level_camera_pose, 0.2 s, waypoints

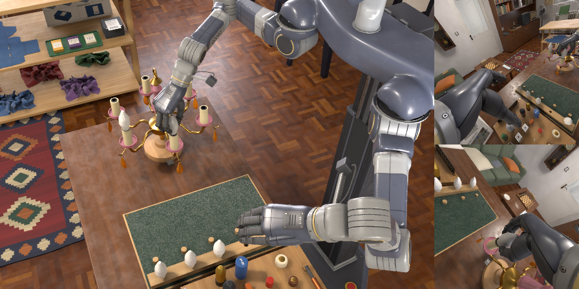R -134 978 1033, 1 100 1, -67 1 -74, 26, tips 14 26 124, 23 67 125, 6 67 125, -10 40 61, -21 40 54. L 112 786 538, -12 91 40, 98 16 -6, 96, tips 15 12 123, 21 -106 124, 4 -106 125, -13 -107 122, -28 -104 102. Base. Camera 1217, 0 72 70, 100 0 0
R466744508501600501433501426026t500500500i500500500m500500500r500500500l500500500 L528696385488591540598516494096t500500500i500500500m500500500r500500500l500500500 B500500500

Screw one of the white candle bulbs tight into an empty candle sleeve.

R467744508501600500411501454011t503520494i499490497m499489496r500500498l500500498 L528696385487591540598516494096
